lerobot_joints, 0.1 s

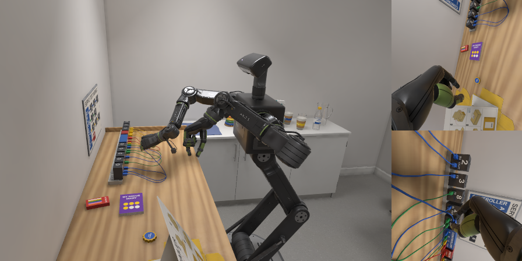R joints 94 27 -122 97 24 -71 47, 606 -194 106, 40 -70 -60, 85 52 -4, 1, tips 14 35 124, 17 57 126, 7 45 63, -10 43 56, -22 42 50. L joints 149 84 -117 130 84 -86 7, 376 363 335, 13 42 -90, -88 46 9, 8, tips 16 -30 125, 15 -62 126, 6 -43 74, -10 -40 66, -21 -39 59. Torso joints 440. Base. Camera 480 1313 781, -11 -93 -35, -99 10 3
{"right_j1.pos": 94.1, "right_j2.pos": 27.2, "right_j3.pos": -122.2, "right_j4.pos": 96.6, "right_j5.pos": 24.5, "right_j6.pos": -70.8, "right_j7.pos": 47.2, "right_grip.pos": 1, "right_thumb_x.pos": 14.3, "right_thumb_y.pos": 35.1, "right_thumb_z.pos": 124.3, "right_index_x.pos": 16.7, "right_index_y.pos": 57.4, "right_index_z.pos": 126.1, "right_middle_x.pos": 6.6, "right_middle_y.pos": 44.9, "right_middle_z.pos": 62.9, "right_ring_x.pos": -10.5, "right_ring_y.pos": 42.8, "right_ring_z.pos": 55.6, "right_little_x.pos": -22.0, "right_little_y.pos": 42.2, "right_little_z.pos": 50.5, "left_j1.pos": 149.3, "left_j2.pos": 84.4, "left_j3.pos": -116.9, "left_j4.pos": 130.4, "left_j5.pos": 84.3, "left_j6.pos": -85.8, "left_j7.pos": 7.2, "left_grip.pos": 8, "left_thumb_x.pos": 15.6, "left_thumb_y.pos": -30.2, "left_thumb_z.pos": 124.9, "left_index_x.pos": 15.3, "left_index_y.pos": -62.3, "left_index_z.pos": 125.6, "left_middle_x.pos": 6.3, "left_middle_y.pos": -43.4, "left_middle_z.pos": 74.2, "left_ring_x.pos": -9.8, "left_ring_y.pos": -40.0, "left_ring_z.pos": 65.8, "left_little_x.pos": -21.3, "left_little_y.pos": -39.0, "left_little_z.pos": 59.2, "t1.pos": 440.4, "forward.pos": 0.0, "left.pos": 0.0, "turn_left.pos": 0.0}

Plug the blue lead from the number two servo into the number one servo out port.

{"right_j1.pos": 94.1, "right_j2.pos": 27.3, "right_j3.pos": -122.6, "right_j4.pos": 95.8, "right_j5.pos": 22.4, "right_j6.pos": -68.0, "right_j7.pos": 46.0, "right_grip.pos": 0, "right_thumb_x.pos": 18.3, "right_thumb_y.pos": 54.0, "right_thumb_z.pos": 117.3, "right_index_x.pos": 19.7, "right_index_y.pos": 37.4, "right_index_z.pos": 118.1, "right_middle_x.pos": 6.0, "right_middle_y.pos": 44.6, "right_middle_z.pos": 63.2, "right_ring_x.pos": -10.7, "right_ring_y.pos": 43.1, "right_ring_z.pos": 55.5, "right_little_x.pos": -21.3, "right_little_y.pos": 41.3, "right_little_z.pos": 51.0, "left_j1.pos": 149.3, "left_j2.pos": 84.4, "left_j3.pos": -116.9, "left_j4.pos": 130.5, "left_j5.pos": 84.3, "left_j6.pos": -85.8, "left_j7.pos": 7.2, "left_grip.pos": 8, "left_thumb_x.pos": 15.4, "left_thumb_y.pos": -29.9, "left_thumb_z.pos": 124.9, "left_index_x.pos": 16.0, "left_index_y.pos": -62.3, "left_index_z.pos": 125.6, "left_middle_x.pos": 6.2, "left_middle_y.pos": -43.7, "left_middle_z.pos": 73.5, "left_ring_x.pos": -9.9, "left_ring_y.pos": -40.4, "left_ring_z.pos": 65.6, "left_little_x.pos": -21.1, "left_little_y.pos": -39.0, "left_little_z.pos": 59.3, "t1.pos": 440.1, "forward.pos": 0.1, "left.pos": 0.0, "turn_left.pos": 0.0}
